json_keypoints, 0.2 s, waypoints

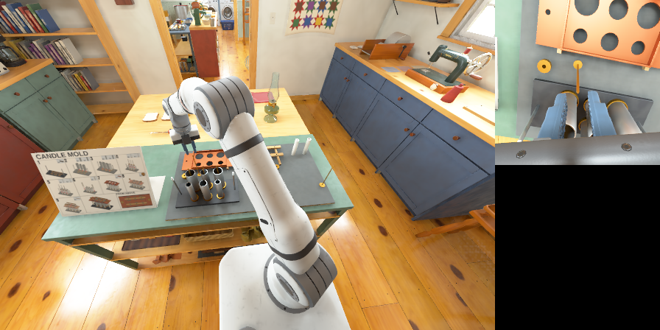R 587 334 197, 0 0 -100, 27 -96 0, 24. Base. Head -7 49. Camera 2 141 739, 65 -8 -75, -12 -99 0
{"arm": {"points": [587.4, 333.3, 316.9, 581.4, 354.8, 197.0, 593.2, 312.2, 196.9]}, "base": [0.0, 0.0, 0.000], "head": [-0.122, 0.855]}

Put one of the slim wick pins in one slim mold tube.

{"arm": {"points": [588.0, 333.6, 296.3, 582.3, 354.8, 176.3, 593.6, 312.1, 176.3]}, "base": [0.1, 0.0, 0.000], "head": [-0.120, 0.855]}
